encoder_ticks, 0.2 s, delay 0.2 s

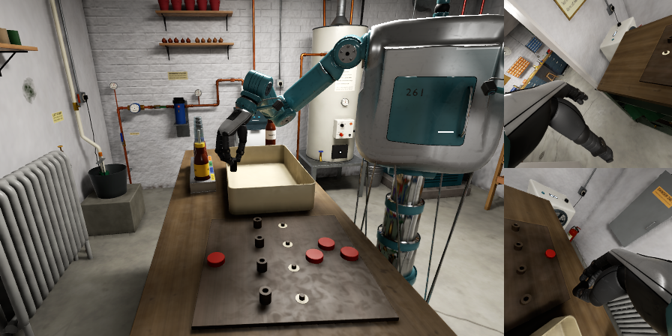R joints -7 46 24 119 32 -86 33, 382 -499 209, 1 1 -100, 86 -51 0, 12, tips 15 33 124, 24 61 126, 7 60 125. L joints 65 38 -67 125 38 -97 73, 436 129 260, 0 0 -100, -100 0 0, 96, tips 15 12 123, 21 -106 124, 4 -106 125. Torso joints 472. Base. Camera 1066 -166 453, -87 -35 -34, -37 93 -1
1970,2576,2318,3398,2418,1066,2424,12,15,33,124,24,61,126,7,60,125,2782,2483,1281,3475,2483,942,2881,96,15,12,123,21,-106,124,4,-106,125,472,0,0,2048

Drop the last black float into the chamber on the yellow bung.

1858,2574,2565,3395,2492,1022,2342,1,17,43,121,23,54,124,6,56,123,2782,2483,1280,3475,2483,941,2882,96,15,12,123,21,-106,124,4,-106,125,472,0,0,2048
